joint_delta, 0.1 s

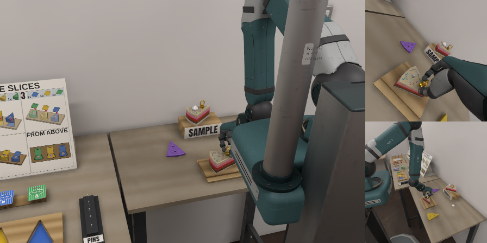R joints -15 52 141 -50 0, 405 108 70, 0 0 -100, 97 26 0, 8, tips 12 31 124, 19 65 125, 7 44 73. Torso joints 770. Base. Camera -562 445 785, 84 -16 -51, -17 -98 2

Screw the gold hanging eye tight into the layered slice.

R500500500500500492t489506499i510494500m500500499 B500500500
